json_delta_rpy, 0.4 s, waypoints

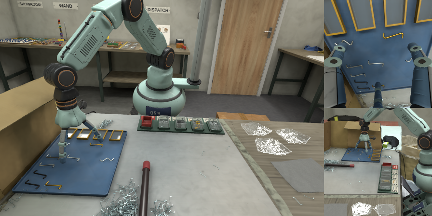R 462 -283 47, 2 4 -100, 61 79 5, 142, tips 0 -82 146, 71 41 147, -71 41 147. Base. Camera 1017 14 488, -89 1 -45, -1 100 4

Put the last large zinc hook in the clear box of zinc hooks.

{"arm": {"position": {"x": -0.7, "y": 0.2, "z": -19.7}, "rotation": {"roll": 0.1, "pitch": -0.5, "yaw": 0.3}, "thumb": {"thumb_x": 0.0, "thumb_y": 0.7, "thumb_z": 0.9}, "index": {"index_x": 0.0, "index_y": -0.4, "index_z": 0.5}, "middle": {"middle_x": -0.1, "middle_y": -0.3, "middle_z": 0.5}}, "base": {"forward": -0.3, "left": 0.0, "turn_left": 0.0}}
